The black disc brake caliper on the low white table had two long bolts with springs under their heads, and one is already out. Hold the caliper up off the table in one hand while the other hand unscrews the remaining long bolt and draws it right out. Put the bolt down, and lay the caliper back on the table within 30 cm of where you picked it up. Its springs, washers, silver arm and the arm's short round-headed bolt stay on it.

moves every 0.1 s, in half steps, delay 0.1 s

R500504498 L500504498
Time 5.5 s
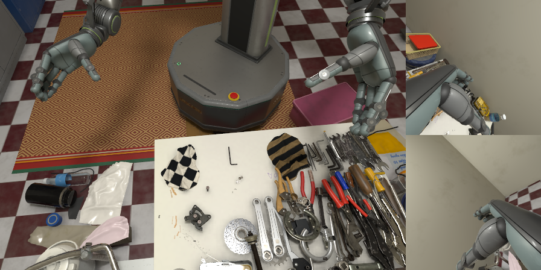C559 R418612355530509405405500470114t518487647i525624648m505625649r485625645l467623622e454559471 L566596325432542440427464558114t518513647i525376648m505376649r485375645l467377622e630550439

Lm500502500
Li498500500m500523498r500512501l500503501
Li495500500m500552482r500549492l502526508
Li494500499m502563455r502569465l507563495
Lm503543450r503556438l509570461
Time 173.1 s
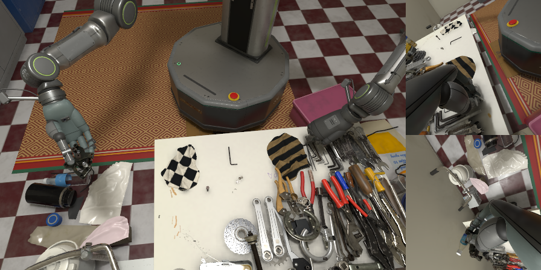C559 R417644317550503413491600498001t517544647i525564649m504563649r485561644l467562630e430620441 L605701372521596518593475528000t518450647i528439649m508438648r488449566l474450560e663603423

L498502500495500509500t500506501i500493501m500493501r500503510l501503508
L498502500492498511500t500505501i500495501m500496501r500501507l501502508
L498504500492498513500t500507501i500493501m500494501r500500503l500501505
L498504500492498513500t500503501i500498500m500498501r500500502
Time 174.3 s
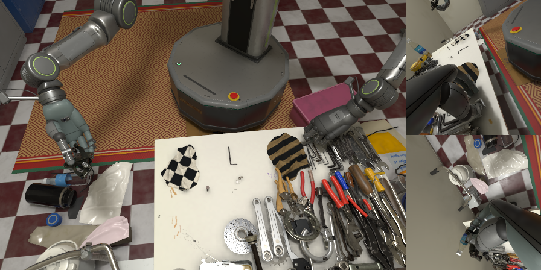C559 R417643317550503413491600498001t517544647i525564649m504563649r485561644l467562630e430620441 L603699372503600506595495531028t518467648i528422649m507422649r488452579l475453571e666597428

L486424496
L476408497
L476426499
L484456500
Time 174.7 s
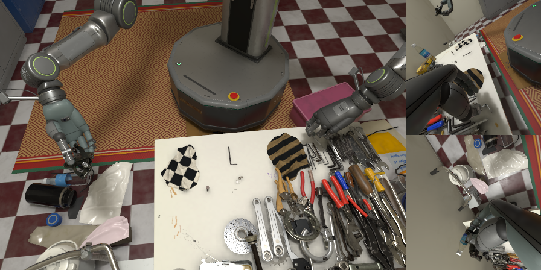C559 R417643317550503413491600498001t517544647i525564649m504563649r485561644l467562630e430620441 L601688371504600506595495531028t518467648i528422649m507422649r488452579l475453571e670588424

hold
hold
L498502500
hold
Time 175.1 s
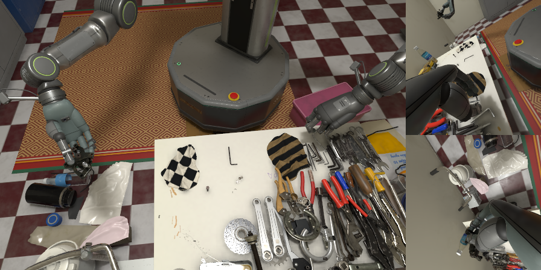C559 R417643317550503413491600498001t517544647i525564649m504563649r485561644l467562630e430620441 L599684371503600506595495531028t518467648i528422649m507422649r488452579l475453571e672582421

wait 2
Lt500505501i500493501m500504497
Lt500518503i498478503m499518483
Lt500533501i497464501m499527460
Lt500535498i493467497m500520449
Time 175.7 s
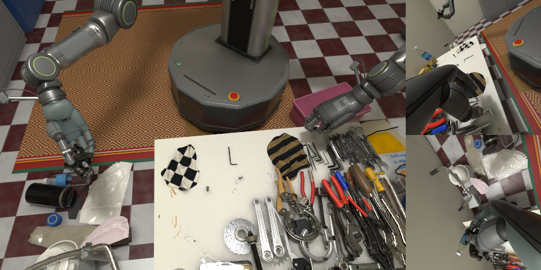C559 R417643317550503413491600498001t517544647i525564649m504563649r485561644l467562630e430620441 L599684371503600506595495531042t518480650i527405652m507436636r488452579l475453571e672583421

Lt500527496i493478495m501507466
Li494490497m501501485
Lm500499494
Lm500499495
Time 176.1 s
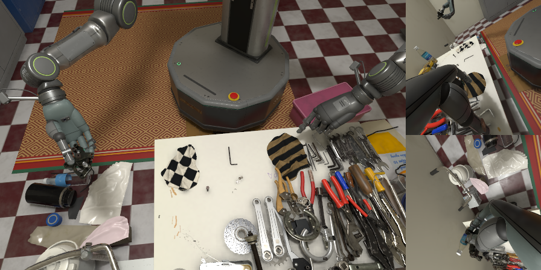C559 R417643317550503413491600498001t517544647i525564649m504563649r485561644l467562630e430620441 L599684371503600506595495531082t518512647i519375648m507450591r488452579l475453571e672583421

Lt500498501
L482490481500498500500t500492501i499504501
L456470454498494500500t500488501i499507501
L429452428496490499500t501489500i500509501
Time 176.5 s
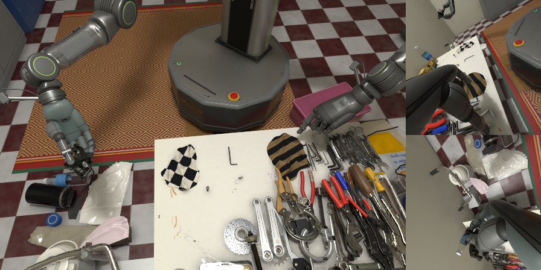C559 R417643317550503413491600498001t517544647i525564649m504563649r485561644l467562630e430620441 L598683370503600506595495532077t517509648i518379649m507449588r488452579l475453571e672583421

L413442414496488497500i500509500
L405438413496488497500t500498498i500510500
L401436412494488499500t499498499i500510500
L398436416494490499500t499494500i500510499
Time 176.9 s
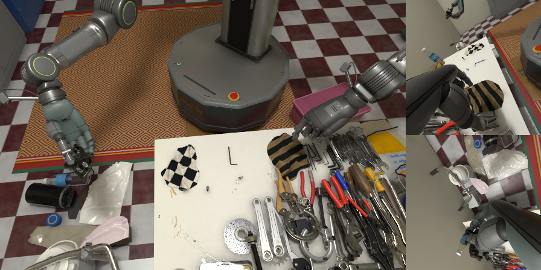C559 R417644317550503413491600498001t517544647i525564649m504563649r485561644l467562630e430620441 L585674358504600505593494537061t518499648i518392649m507449588r488452579l475453571e669584409

L396438420t500491500i500510493
L391438427496494501500t500491497i500510487
L388440431t500490491i501509484
L383440436498500502500t501489483i502509488
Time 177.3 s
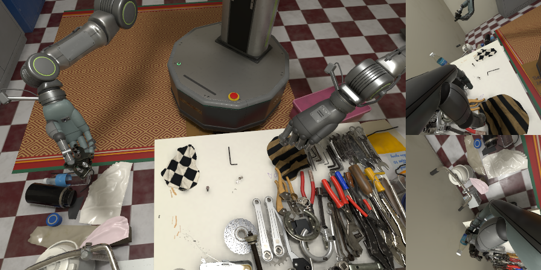C559 R417644317550503413491600498001t517544647i525564649m504563649r485561644l467562630e430620441 L566662344504600502591495542040t518486645i518409635m507449588r488452579l475453571e660593393

L381440440498502502500t502491483i502509494
L378440443497504504500t501492489i501509498
L376440445497506504500t501492496i501510500
Rt503534485i498477489 L376440445t501491499i501505500
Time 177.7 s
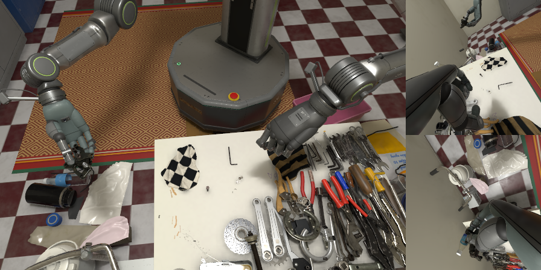C559 R417644317550503413491600498001t517544647i525564649m504563649r485561644l467562630e430620441 L549654336503600501591497541024t520475628i520419629m507449588r488452579l475453571e649604384

L376440445499506504500t501493500i501505500
L376440445t500494500i500504500
Rt502535484i496480491m501492496 L376440445497506504500t500495500i500501500
L376442449498506502500t500501499i500503499m500499499r500500499l500500499
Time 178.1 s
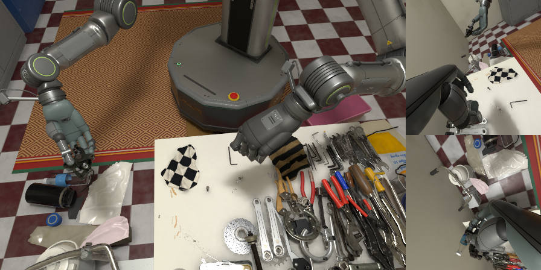C559 R417644317550503413491600498002t518543648i528563649m504563649r485562644l467562630e430620441 L530644327501600501592498538011t520466628i521425630m507449588r488452579l475453571e629616371

L373444455498506502500t500502500i500502500m500499500r499500500
L372446463498508502500t500499500
L369450470498510502500t500497500m500500501
L365454482500512502500t500498500
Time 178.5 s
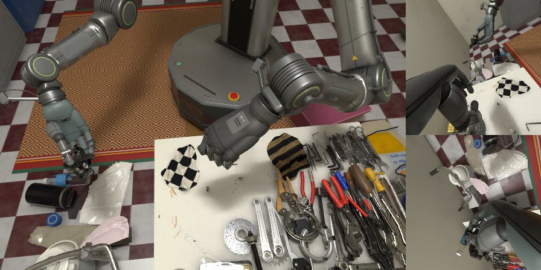C559 R417644317550503413491600498002t518543648i528563649m505563649r485562644l467562630e430620441 L510635320501600500594499535010t520465628i521426630m507448588r488452578l475453571e603623360

L362458490500512502500i500503499m500500499r500500499
L361460498500514502500i500500499m500500501r501500500
L358462503498514502500t500499500i500501499m500500501
L358464507498516500500t500498500i500499500l500500501
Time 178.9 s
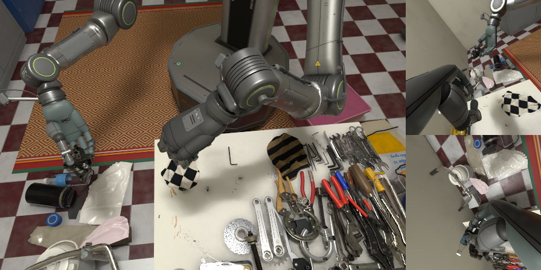C559 R417644317550503413491600498002t518543648i528563649m505563649r485562644l467562630e430620441 L488629318500600501596500528008t520464628i521427629m507449588r488452578l475453570e575626355

L358464509498516500500
L358464509498516500500
Rt503536483i495480490 L358464509498516502500
L361468510500514502500
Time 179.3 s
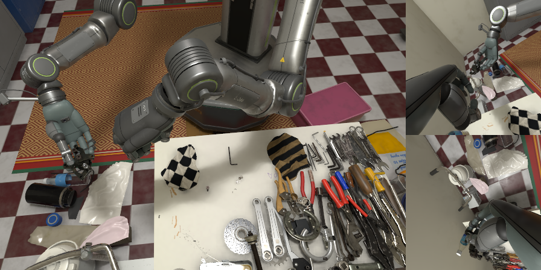C559 R417644317550503413491600498002t518543648i530563649m505563649r485562645l467562630e430620441 L463622319500600500598499519007t520462628i521426629m507449588r489452578l474453571e543622355

Rt504536483i494482491 L368474509500514502500
Ri491488494r502492496 L378482508498512502500
L390492506498510502500
Ri493482491 L403504503498508502500
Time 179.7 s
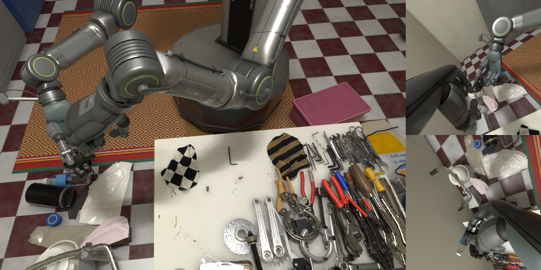C559 R417644317550503413491600498002t518545647i526566649m504563649r485561644l467562630e430620441 L443619320501600500599499512007t520462628i521426629m507449588r489452579l474453571e524615357

Rt504534485i497474488m501491496r500495497 L415516501
Rt503532485i500471486 L430528499
Rt502532485i502470485r500498499 L440536496
Ri499473487 L448542495
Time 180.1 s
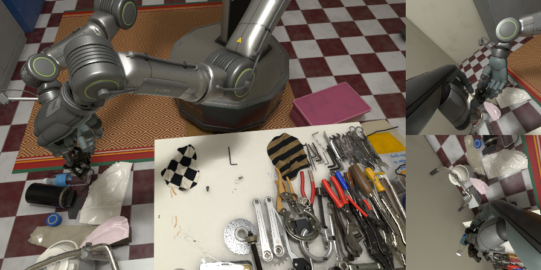C559 R417644317550503413491600498001t519545647i525565649m505563649r485560643l467562630e430620441 L431621320501600500600499509007t520462628i521426629m507449588r489452579l474453571e516612359

Rt501534484i498475487 L452546494
Ri497476488 L462538495500500502500
L476526497
hold
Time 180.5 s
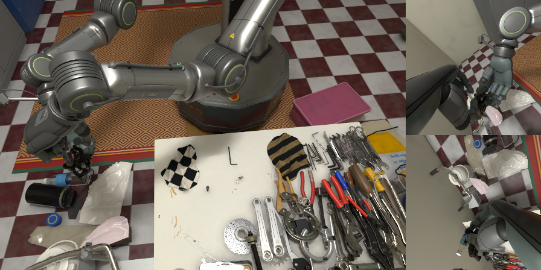C559 R417644317550503413491600498001t519545648i526564649m505563649r485561644l467562630e430620441 L423628319501600500600499509007t520462628i521426629m507449588r489452579l474453571e511610361

hold
Ri496477489
hold
hold
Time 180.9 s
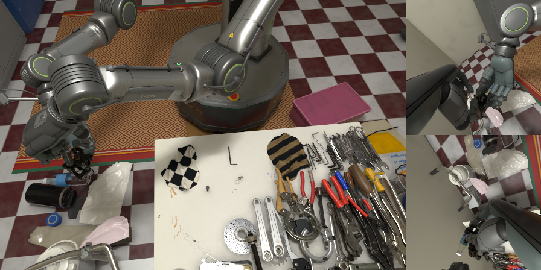C559 R417644317550503413491600498001t519544648i527564649m505563649r485562644l467562630e430620441 L423629319500600500600500509007t520462628i521426629m507449588r489452579l474453571e511610362

hold
hold
L504498501
hold
Rt500534484m500490495 L504498501
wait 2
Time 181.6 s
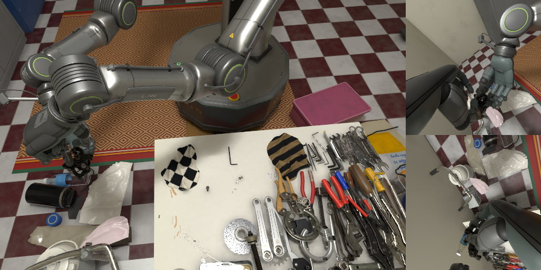C559 R417644317550503413491600498001t519544648i527564649m504563649r485562644l467562630e430620441 L423628319500600500600500509007t520462628i521426629m507449588r489452579l474453571e511610362

R502500502501500496500 L498510498500504498500
R504500503503500492500 L496520497502508498500
R504502503505500491500 L496528497502508498500
R506502503505500491500 L498530500
R506502503505500493500 L500528500
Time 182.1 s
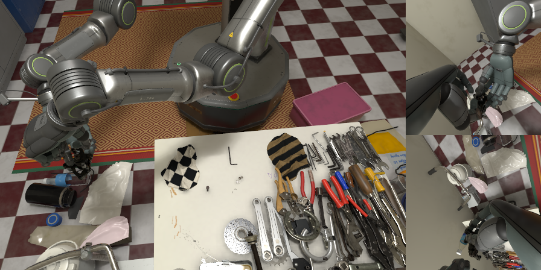C559 R417644317550502413494600499001t519544648i527564649m504563649r485562644l467562630e430620441 L422631319501600501600499506007t520462628i521426629m507449588r489452579l474453571e510610361

L502526500
R502500500 L502524500
Rt499534484i496476488 L502520500
L502514500
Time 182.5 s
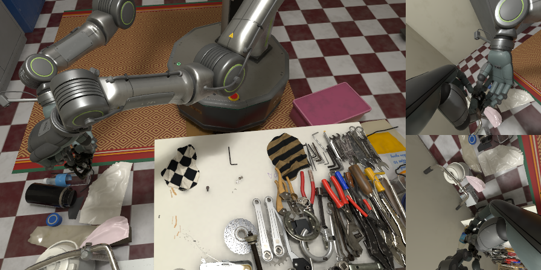C559 R417644318550503413497600501001t519544648i527564649m504563649r485562644l467562630e429619441 L422635319501600501600499505007t520462628i521426629m507449588r489452579l474453571e511611362

hold
hold
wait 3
R502498500
R504496501
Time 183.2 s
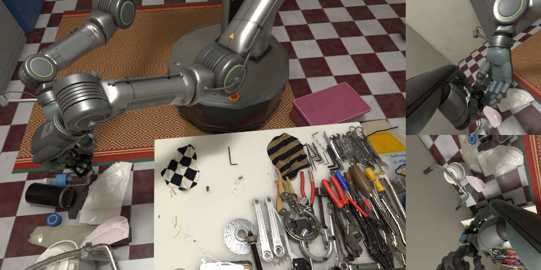C559 R417644318550503413497600501001t519545647i525564649m503563649r485562644l467562630e429619441 L422636319501600501600499505007t520462628i521426629m507449588r489452578l474453571e511611362

hold
Rt498534484i498475487 Lt501500501
hold
Lt500500501
hold
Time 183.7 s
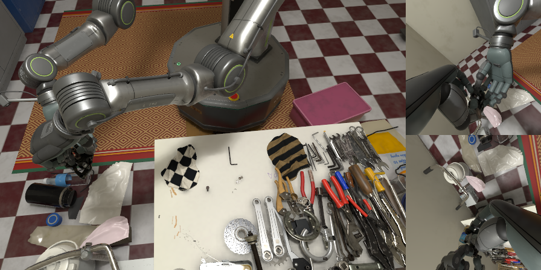C559 R417644318550503413497600501001t518545647i524564649m503563649r485562644l467562630e430619441 L422636319501600501600499505007t521462628i521426629m507449588r489452579l474453571e511611362

hold
L500504502
L499506504t500499500i500501500
Lt500496500i500505500
Lt500501500
L502504502500500500500t500501500i501505500
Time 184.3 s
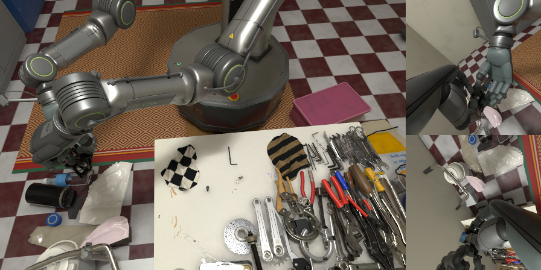C559 R417644318550503413497600501001t518545647i524565649m503563649r485562644l467562630e429619441 L422636319501600501600499505006t521462628i521428630m507449588r489452579l474453571e511611363

Li501505500
Li500505500
Lt501497500i500501499m500500499l501500499
Lt501493498i501504497m500500497r499500497l501500497
